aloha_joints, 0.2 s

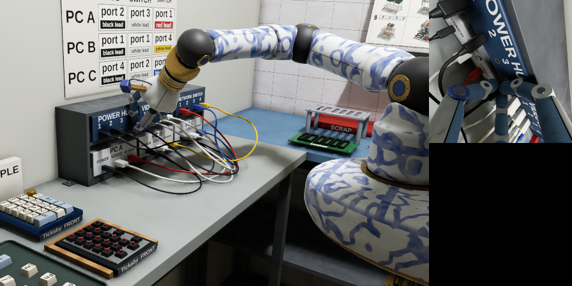R joints 35 82 91 112 -123 84 134, 625 126 122, 65 -8 -76, 42 -79 44, 5, tips 0 -12 147, 7 3 141, -9 7 146. Torso joints 513. Base. Camera -35 862 383, 50 -82 -29, -84 -54 6
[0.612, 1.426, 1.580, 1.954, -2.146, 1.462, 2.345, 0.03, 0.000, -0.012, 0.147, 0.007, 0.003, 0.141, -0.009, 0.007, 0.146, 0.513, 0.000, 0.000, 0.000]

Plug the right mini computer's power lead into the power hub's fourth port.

[0.607, 1.426, 1.581, 1.934, -2.138, 1.458, 2.335, 0.00, -0.001, 0.000, 0.141, 0.009, 0.006, 0.142, 0.001, -0.008, 0.137, 0.513, 0.000, 0.000, 0.000]
